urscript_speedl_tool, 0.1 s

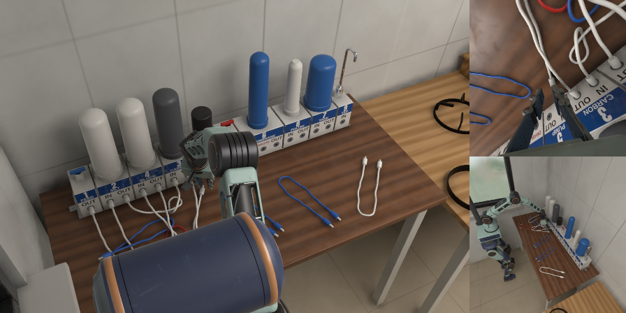R -108 1233 1011, 5 95 30, -99 0 16, 22. Base. Camera 1298, -1 74 68, 100 1 0

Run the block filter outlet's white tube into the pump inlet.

speedl(in_tool([0.017, -0.004, 0.044, 0.00, 0.00, 0.00]), a=5)
rq_move(216)
set_base([0.000, 0.000, 0.00])
